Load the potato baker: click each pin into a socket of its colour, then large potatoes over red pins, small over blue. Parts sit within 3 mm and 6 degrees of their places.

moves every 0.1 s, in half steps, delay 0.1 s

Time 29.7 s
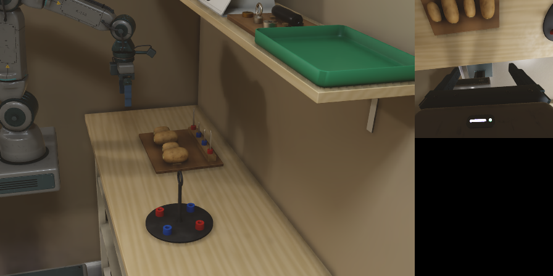C525 R440659653501600499529499404110e354577653

hold
R514506510502496498500
R535516524503490493500
R558530538504484489500
R574538550507478484460
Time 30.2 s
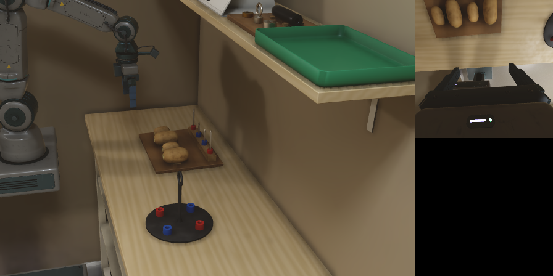C525 R445661656504600501534500406110e357577654

R581542554509474482460
R583542556511470482460
R581542554511470482464
R578540551513470479500
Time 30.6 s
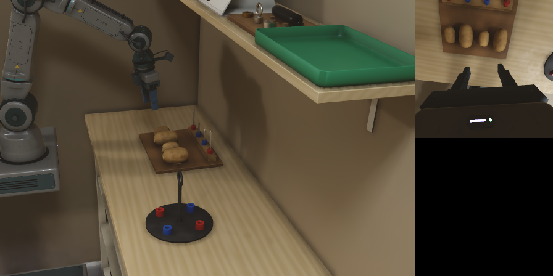C525 R461669667514599509552500414046e369579656

R576538551514470479500
R576540549515470481500
R580540550515470483500
R581540552517470483500
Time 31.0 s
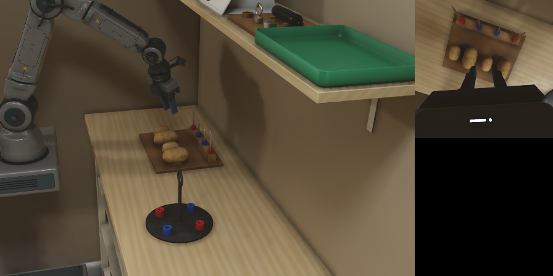C525 R477678678523595522569500427034e383583658

R577538553518472485500
R570540550516474487500
R555540543514480489500
R536538532511486492500
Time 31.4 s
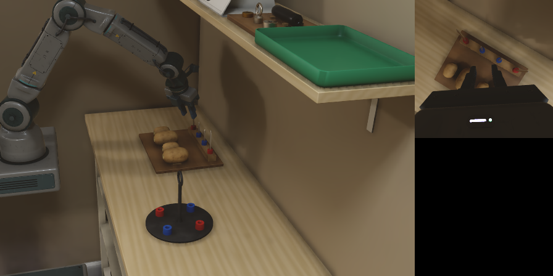C525 R493687689526589538582500443034e399590656

R518524519507492495500
R506510509
hold
hold
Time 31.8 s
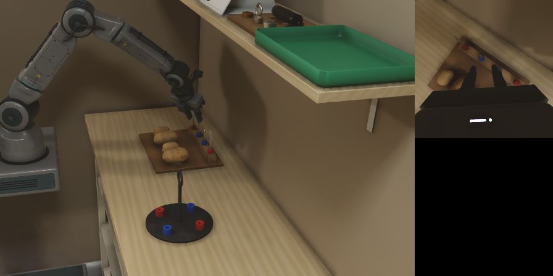C525 R496691692527586542585500447034e406595654

hold
R496500503
R493504507
R502524520
R516546532
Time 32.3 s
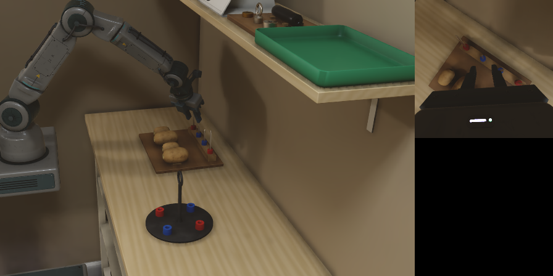C525 R495691693527586543585500447034e406595655

R523562538
R521562535
R513550528
R509534519
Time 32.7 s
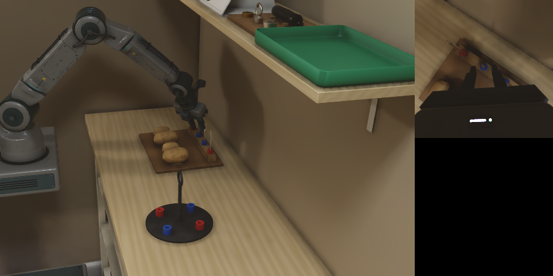C525 R499704701527586543585500447034e413601657

R506516509
R500506502
hold
R500500498498500500466
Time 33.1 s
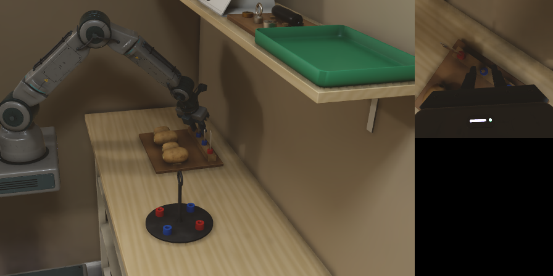C525 R500707702527586543585500447034e417604658

hold
hold
hold
hold
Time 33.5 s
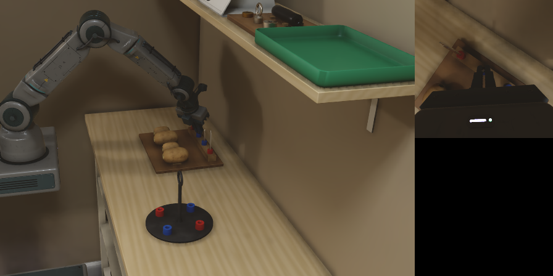C525 R500707702527587542585500447005e416604659

hold
R500472500
R497444496
R489426472
R479430443500502500500
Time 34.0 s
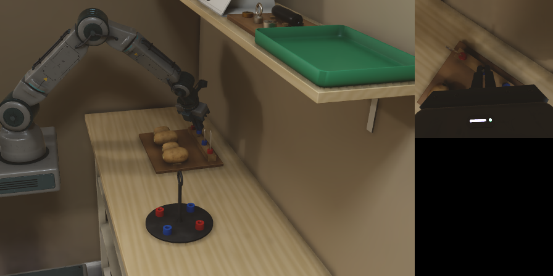C525 R500702702527587542585500447005e414601659

R473438420
R468450412500504502500
R467462406500504502500
R468468402498504502500
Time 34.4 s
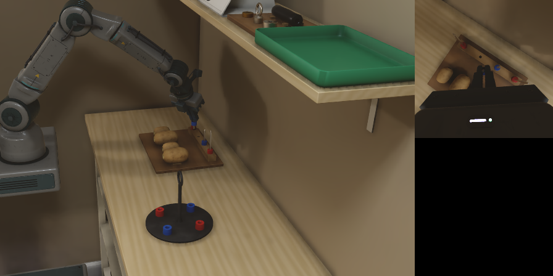C525 R495689687528587541583500445005e403593653

R469476398498504500500
R469484398498504500500
R471492398498504502500
R475498395498504502500
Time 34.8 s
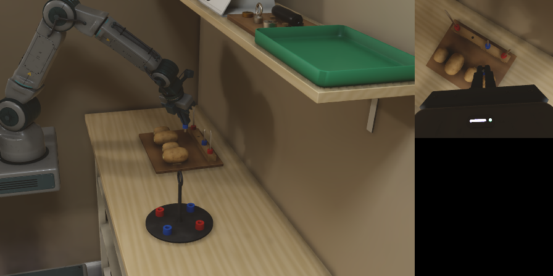C525 R488683666528587540582500442005e395588646

R475502395498504502500
R475504395498504500500
R475506395498504500500
R477510394498506500500
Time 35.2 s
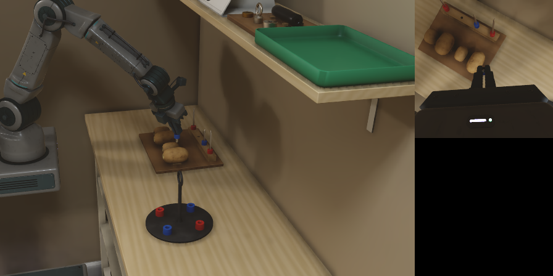C525 R483683644528588538580500440005e392588640

R479512394
R481512394500504500500
R481514396502504500500
R481514396502506500500
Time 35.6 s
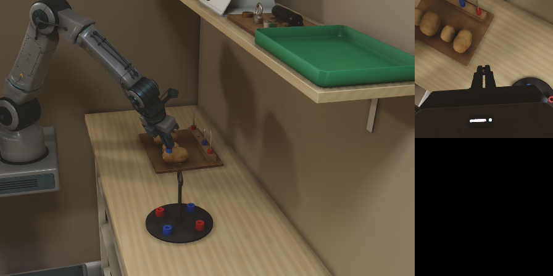C525 R478686622529588536578500438005e391589632

R481514396502506500500
R485512395500506498500e513522459
R489514394500504498500
R493512394502504498500
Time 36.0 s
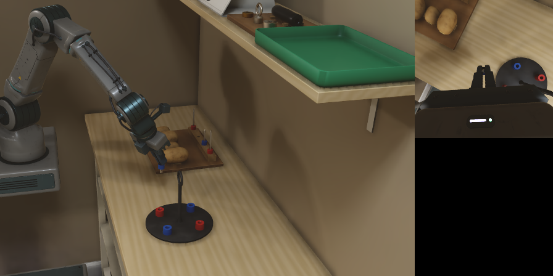C525 R474688600531588536576500435005e393593623

R496512391502504498500
R505510391502504498500
R520506397500504500500
R535506402500504500500
